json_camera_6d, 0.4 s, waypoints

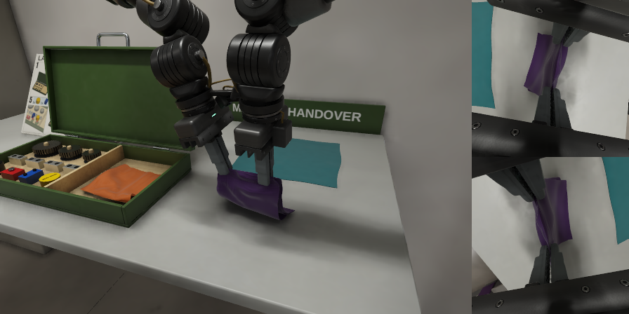R 54 35 537, 10 84 54, 49 -51 70, 5. L -23 19 578, 34 86 38, -49 51 -71, 3. Base. Camera 367, -2 -91 -42
{"right": {"position": [0.054, 0.035, 0.537], "rotation": [-0.865, -0.197, 0.462, 0.493, -0.511, 0.704], "gripper": 0.005}, "left": {"position": [-0.023, 0.019, 0.578], "rotation": [0.800, -0.056, -0.597, -0.490, 0.512, -0.705], "gripper": 0.003}, "base": [0.000, 0.000, 0.000]}

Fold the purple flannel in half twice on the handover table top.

{"right": {"position": [0.048, 0.054, 0.533], "rotation": [-0.865, -0.197, 0.462, 0.490, -0.536, 0.688], "gripper": 0.006}, "left": {"position": [-0.029, 0.038, 0.574], "rotation": [0.797, -0.045, -0.602, -0.486, 0.542, -0.685], "gripper": 0.000}, "base": [0.000, 0.000, 0.000]}
